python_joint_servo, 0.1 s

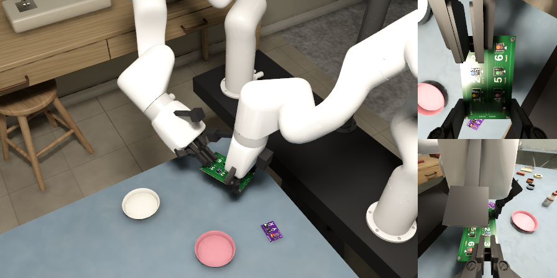R joints 123 -47 -96 134 23 36 -107, 415 -8 117, -27 82 -50, 94 33 4, 9. L joints 31 -12 7 143 5 45 -37, 368 82 98, 3 -8 -100, -94 -33 0, 69. Camera 809 591 941, -38 -57 -73, -83 56 0
right.servo_j([2.150, -0.813, -1.670, 2.345, 0.410, 0.628, -1.873])
right.gripper.move(0.009)
left.servo_j([0.541, -0.205, 0.116, 2.488, 0.093, 0.788, -0.640])
left.gripper.move(0.069)

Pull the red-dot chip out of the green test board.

right.servo_j([2.193, -0.791, -1.709, 2.292, 0.415, 0.705, -1.794])
right.gripper.move(0.000)
left.servo_j([0.539, -0.196, 0.119, 2.482, 0.087, 0.796, -0.632])
left.gripper.move(0.059)
